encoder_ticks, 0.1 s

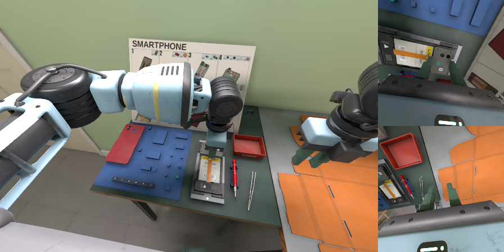R joints 149 55 -111 123 -78 82 66, 436 -242 118, 0 0 -100, -1 -100 0, 30. L joints 122 9 -95 90 87 -85 -9, 495 -23 33, 3 0 -100, 100 -2 3, 42. Torso joints 307. Base. Head 9 49. Camera 222 12 442, 65 10 -75, 15 -99 0
3743,2669,785,3450,1161,2982,2799,30,3439,2150,971,3076,3035,1080,1940,42,307,0,0,2048,2147,2601

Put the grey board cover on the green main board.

3743,2669,785,3450,1161,2982,2799,30,3436,2150,970,3076,3033,1082,1940,40,307,0,0,2048,2148,2601
